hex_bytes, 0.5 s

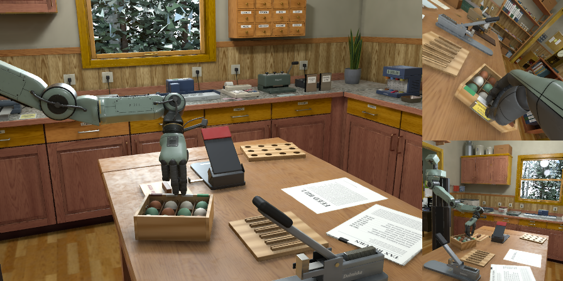R -104 481 1172, 1 100 -3, -1 -3 -100, 10, tips 19 42 148, 31 72 150, 8 70 150, -14 52 67. Base. Camera 574, -1 27 96, 100 2 0

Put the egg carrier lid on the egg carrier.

76D65E6E77E976B2FFB487FE77180180086E8007FF8657FB8017E687A800800800
